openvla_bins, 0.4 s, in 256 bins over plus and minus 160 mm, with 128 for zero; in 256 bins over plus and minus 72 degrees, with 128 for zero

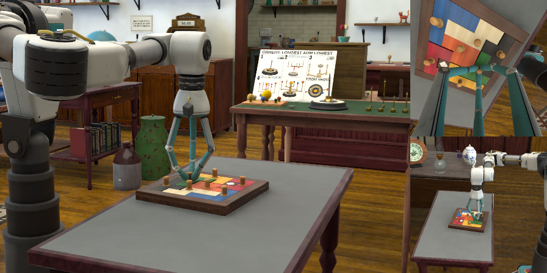R -33 90 1282, -1 97 23, -83 -14 54, 6, tips 0 -8 198, 8 6 199, -9 5 199. Base. Camera 1166, 0 -98 -19

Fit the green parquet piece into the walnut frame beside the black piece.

128 128 129 128 128 128 0 128 119 132 143 135 136 112 136 137 128 128 128
